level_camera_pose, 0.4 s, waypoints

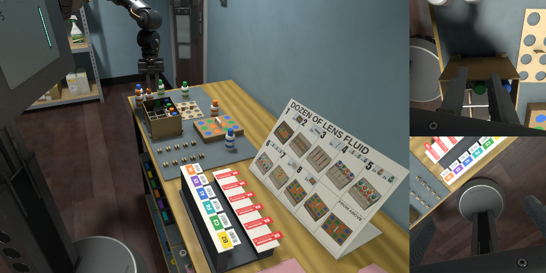R -28 168 554, 0 100 0, -9 0 -100, 110. L -230 568 1204, 0 100 0, 99 0 11, 26. Base. Camera 730, 0 58 82, 100 -1 0
R493542388500600500491500400110 L442642551500600500599500511026 B500500500

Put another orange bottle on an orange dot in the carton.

R493542389500600500491500400110 L433645572500600500599500511044
